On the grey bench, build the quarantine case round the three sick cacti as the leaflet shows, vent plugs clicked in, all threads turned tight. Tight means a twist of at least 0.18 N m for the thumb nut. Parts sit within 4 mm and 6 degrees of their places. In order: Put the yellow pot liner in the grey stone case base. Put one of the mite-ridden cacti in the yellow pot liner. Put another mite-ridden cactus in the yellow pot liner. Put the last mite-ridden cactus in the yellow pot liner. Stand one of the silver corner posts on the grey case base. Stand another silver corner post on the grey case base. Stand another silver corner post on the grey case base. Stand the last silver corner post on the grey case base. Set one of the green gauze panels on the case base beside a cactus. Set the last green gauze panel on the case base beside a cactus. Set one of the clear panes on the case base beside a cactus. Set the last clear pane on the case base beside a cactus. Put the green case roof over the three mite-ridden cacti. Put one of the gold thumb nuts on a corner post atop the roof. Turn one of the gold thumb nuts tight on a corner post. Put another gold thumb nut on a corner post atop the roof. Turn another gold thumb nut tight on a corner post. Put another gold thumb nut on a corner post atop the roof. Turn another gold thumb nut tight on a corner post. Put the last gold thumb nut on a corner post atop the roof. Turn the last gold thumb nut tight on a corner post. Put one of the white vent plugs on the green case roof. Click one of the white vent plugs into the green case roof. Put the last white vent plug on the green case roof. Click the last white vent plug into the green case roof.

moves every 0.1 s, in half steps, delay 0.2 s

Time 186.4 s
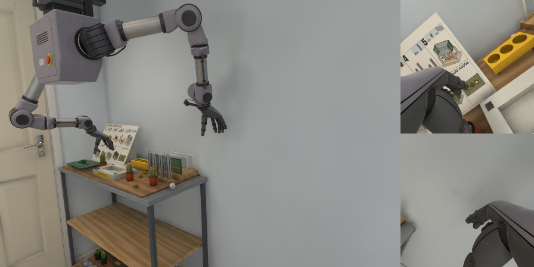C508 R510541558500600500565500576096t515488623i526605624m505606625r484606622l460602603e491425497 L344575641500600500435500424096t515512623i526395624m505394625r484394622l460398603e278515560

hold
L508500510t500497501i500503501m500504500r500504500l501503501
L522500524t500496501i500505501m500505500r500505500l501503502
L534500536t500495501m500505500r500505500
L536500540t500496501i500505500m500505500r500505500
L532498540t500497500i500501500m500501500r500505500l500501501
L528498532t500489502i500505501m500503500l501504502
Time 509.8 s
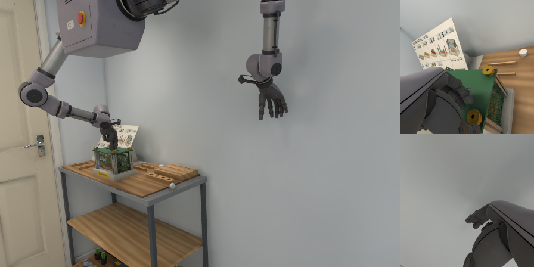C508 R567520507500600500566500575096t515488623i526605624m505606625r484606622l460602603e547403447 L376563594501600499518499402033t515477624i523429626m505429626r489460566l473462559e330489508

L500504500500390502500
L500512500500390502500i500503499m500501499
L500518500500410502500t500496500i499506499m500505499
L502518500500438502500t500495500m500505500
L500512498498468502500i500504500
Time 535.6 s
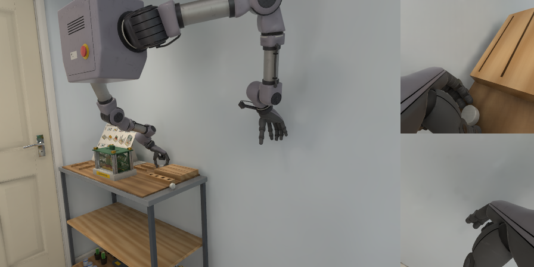C508 R567544507500600500566500575096t515488623i526605624m505606625r484606622l460602603e547428447 L433604644500600500406500467035t515479625i523429626m505428626r489460566l473462559e387516571

Lt500495500m500504500
Lt501488497i499507498m500506498r500500499l500500499
Lt502477492i499511496m500510495r500500497l500500497
L500496500m500510495
L500476502t502483494i499509497m500508496r500500497
L500456502t502485495i499508497m500508497r500500497l500500498
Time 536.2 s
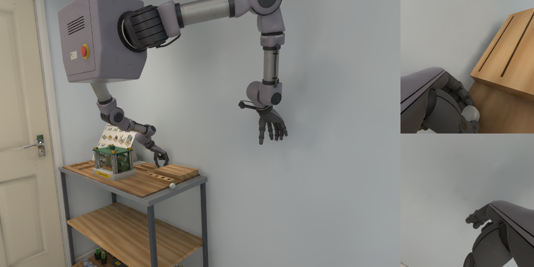C508 R567544507500600500566500575096t515488623i526605624m505606625r484606622l460602603e547428447 L433604644500600500406500467022t515472625i522435626m505435625r489460565l473462558e387517571

L498446500500496500500l500500498
L500446498500490500500t502483495r500500497l500500498
L500446500500480500500t502480494i499510498m500509497r500499497l500499498
L494448500500472500500t502479493i499511497m500510496l500499498
L478456500500466500500t502478493i499512497m500511496r500499498l500499498
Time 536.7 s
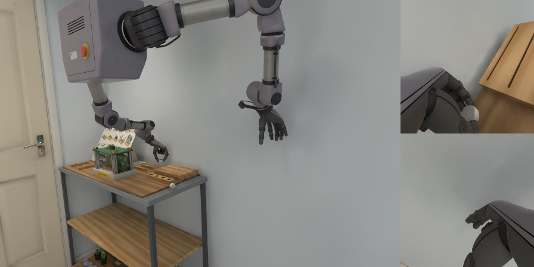C508 R567544507500600500566500575096t515488623i526605624m505606625r484606622l460602603e547428447 L433593644500600500407500464022t515472624i522435625m505435625r489460560l473462555e380520566

L458468500500466500500t502479493r500499498l500499498
L438482502500468500500t502480494i499511497m500510496
L426492502500470500500t502481494i499510497m500509497r500499499l500499499
L430498502500476500500t502482495i499509497r500498499l500499499
L448500502500482500500t502483495m500508497
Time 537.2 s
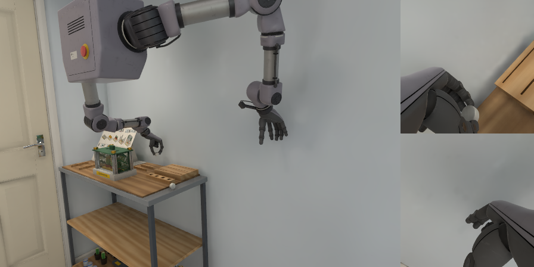C508 R567544507500600500566500575096t515488623i526605624m505606625r484606622l460602603e547428447 L425583644500600500420500439021t515471624i522436625m505435625r488459557l472461552e368523559

L472500502t502484495i499508497
Lt502485496i499508498
hold
Lt502484495
B499500500
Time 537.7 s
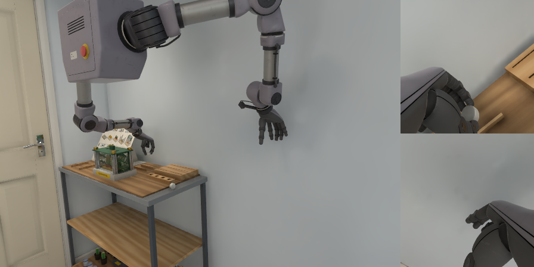C508 R567544507500600500566500575096t515488623i526605624m505606625r484606622l460602603e547428447 L413583644500600500429500429022t515472624i522436625m505435625r488457556l472460551e358522557

B494495500
B486485500
L500504494 B477474500
B468465500
B462459500
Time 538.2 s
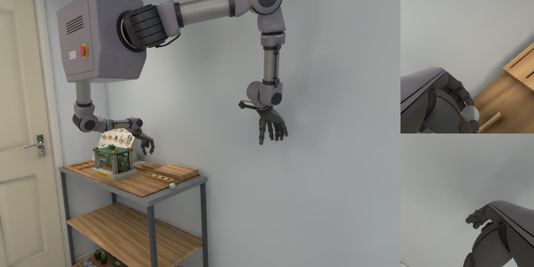C508 R567544505500600500566500575096t515488623i526605624m505606625r484606622l460602603e548428443 L413582641500600500429500429022t515472624i522435625m505435625r488457556l472460551e359522553

B459456500
B459455500
B461457500
B465462500
B473470500
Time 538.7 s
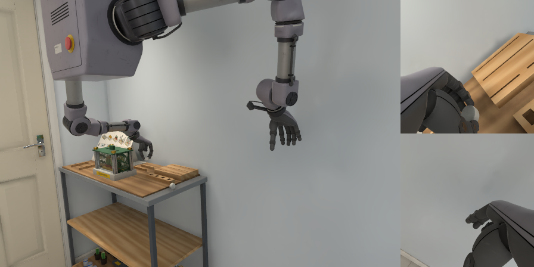C508 R571544475500600500566500575096t515488623i526605624m505606625r484606622l460602603e551428415 L416583612500600500429500429022t515472624i522435625m505435625r488457556l472460551e362522525

B482480500
B492491500
hold
hold
hold
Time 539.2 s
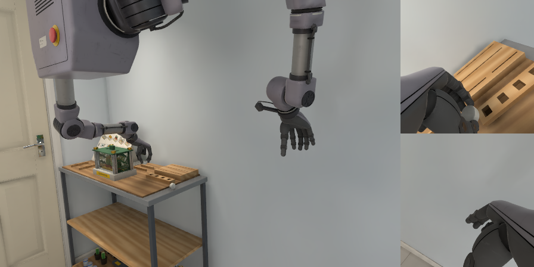C508 R573544456500600500566500575096t515488623i526605624m505606625r484606622l460602603e553428396 L419583592500600500429500429022t515472624i522435625m505435625r488457556l472460551e364522505

hold
hold
hold
L492478518
L484454540
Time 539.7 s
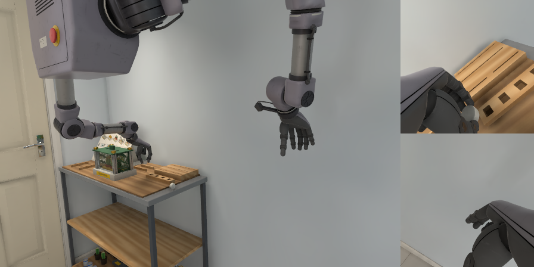C508 R573544457500600500566500575096t515488623i526605624m505606625r484606622l460602603e553428396 L418583593500600500429500429022t515472624i522435625m505435625r488457556l472460551e364522506

L476436558500498500500
L472430564
L464428568500498500500
L456434568500498500500
L442446568500498500500
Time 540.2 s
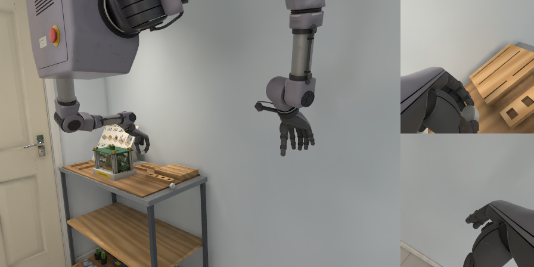C508 R573544457500600500566500575096t515488623i526605624m505606625r484606622l460602603e553428396 L413569606500600500430500429022t515472624i522435625m505435625r488457556l472460551e360516515

L430460564500498500500
L418476561500496500500
L414488553
L410496549
L406498545502498500500
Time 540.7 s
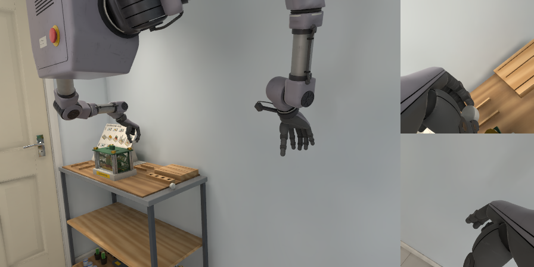C508 R573544457500600500566500575096t515488623i526605624m505606625r484606622l460602603e553428396 L395558623500600500432500427022t515472624i522435625m505435625r488457556l472460551e353504528

L402502537
L400506523500498502500
L404508503500498502500
L410508485
L422508477500498500500
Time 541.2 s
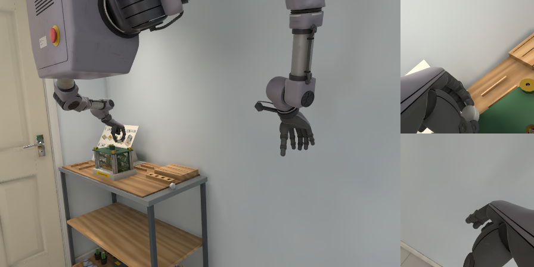C508 R573544457500600500566500575096t515488623i526605624m505606625r484606622l460602603e553428396 L370558632500600500433500426022t515472624i522435625m505435625r488457556l472460551e350494536

L444506482500498500500
L472504490
hold
L500500500
hold
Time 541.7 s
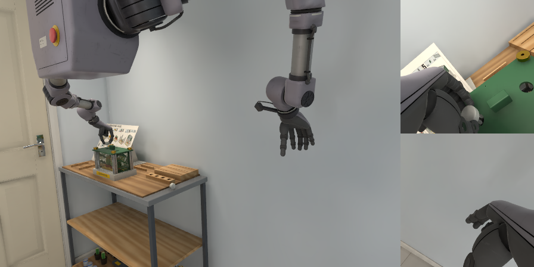C508 R573544457500600500566500575096t515488623i526605624m505606625r484606622l460602603e553428396 L355560628500600500434500425022t515472624i522435625m505435625r488457556l472460551e340488534

hold
hold
L502500502
hold
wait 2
L500510500
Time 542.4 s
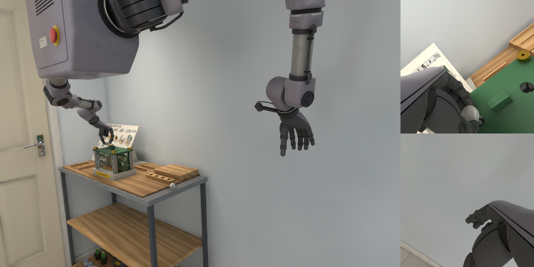C508 R573544457500600500566500575096t515488623i526605624m505606625r484606622l460602603e553428396 L355560628500600500434500425022t515472624i522435625m505435625r488457556l472460551e341488534

L500520500
L500522500
L500520502
L500516502
L502512500
